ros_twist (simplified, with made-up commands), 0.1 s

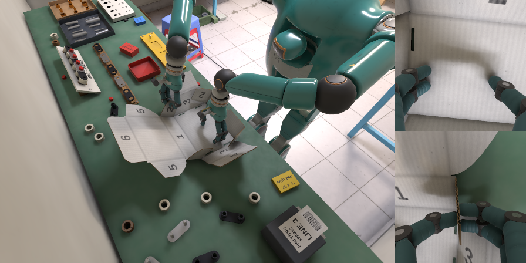R 600 -140 64, 30 10 -95, 3 -99 -10, 0, tips 0 -10 129, 12 5 131, -12 5 131. L 517 21 20, 21 1 -98, -1 -100 -1, 80, tips 0 49 146, 12 -47 147, -12 -49 145. Base. Camera 842 424 751, -32 -48 -82, -83 56 -1

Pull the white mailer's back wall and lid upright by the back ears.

right_twist: {linear: {x: -0.003, y: 0.046, z: 0.003}, angular: {x: -0.46, y: 0.01, z: -0.32}}
right_gripper: {position: 0.000}
right_thumb: {thumb_x: 0.000, thumb_y: 0.000, thumb_z: 0.000}
right_index: {index_x: 0.000, index_y: 0.000, index_z: 0.000}
right_middle: {middle_x: 0.000, middle_y: 0.000, middle_z: 0.000}
left_twist: {linear: {x: -0.004, y: 0.000, z: -0.015}, angular: {x: 0.00, y: 0.00, z: 0.00}}
left_gripper: {position: 0.079}
left_thumb: {thumb_x: 0.000, thumb_y: 0.000, thumb_z: 0.000}
left_index: {index_x: 0.000, index_y: 0.000, index_z: 0.000}
left_middle: {middle_x: 0.000, middle_y: 0.000, middle_z: 0.000}
cmd_vel: {linear: {x: 0.000, y: 0.000}, angular: {z: 0.00}}
